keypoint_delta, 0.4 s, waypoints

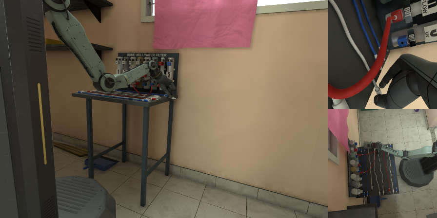R 62 153 1256, 53 81 -24, 40 0 92, 9, tips 19 37 149, 21 76 150, 8 53 90, -13 48 80. Base. Camera 887, 1 20 98, 100 -5 0

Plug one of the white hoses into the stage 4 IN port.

R503505498494503499497503507t500499500i500501500m500500500r500500500 B500500500
